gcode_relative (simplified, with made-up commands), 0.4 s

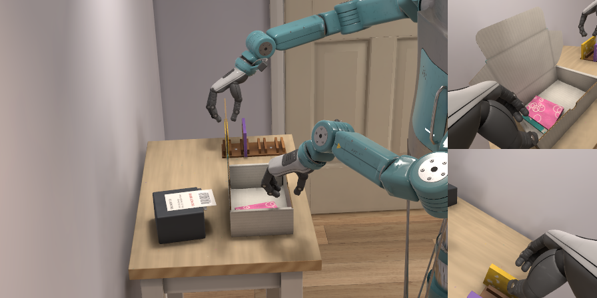R 573 -367 930, 2 27 -96, 100 -7 0, 25, tips 15 27 124, 21 67 125, 5 67 125. L 468 72 938, -9 -33 -94, -96 26 0, 30, tips 15 -25 125, 21 -69 125, 4 -69 125. Base. Camera 687 1530 1798, -5 -89 -45, -100 8 -4

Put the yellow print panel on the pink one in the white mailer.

T1 G91 G1 X-0.2 Y-0.2 Z-28.5 A0.0 B0.0 C0.5 S25.0
T2 G91 G1 X0.0 Y0.0 Z0.0 A0.0 B0.0 C0.0 S29.1
